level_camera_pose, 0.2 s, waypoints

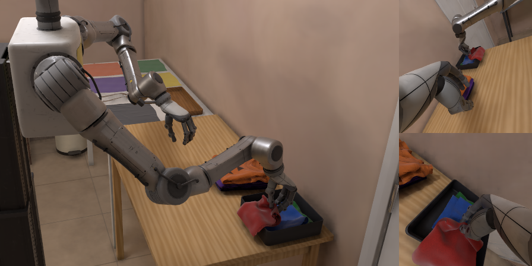R 279 887 1271, -22 97 -9, 91 24 34, 0, tips 18 45 132, 24 61 135, 6 61 134, -11 57 131. L -45 785 1531, 12 99 -7, -87 14 47, 35, tips 14 -25 134, 25 -76 135, 6 -76 135, -11 -77 131. Base. Camera 1747, 2 44 90, 100 -4 0
R570722568478597491591524534000t500500500i500500500m500500500r500500500 L489696633512599493413514547035t500500500i500500500m500500500r500500500 B500500500

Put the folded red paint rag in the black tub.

R572722569476597491591526534000t501514494i499491496m500496498r500501500
